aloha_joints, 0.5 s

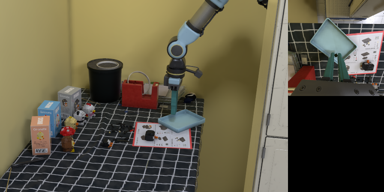R joints 4 34 4 112 -3 34 6, 649 -143 54, 0 0 -100, 8 100 0, 11. Torso joints 581. Camera 527 1479 801, 13 -91 -39, -99 -16 3
[0.075, 0.593, 0.061, 1.960, -0.060, 0.587, 0.105, 0.13, 0.581]

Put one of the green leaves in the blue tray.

[0.069, 0.614, 0.062, 1.963, -0.059, 0.563, 0.111, 0.12, 0.581]
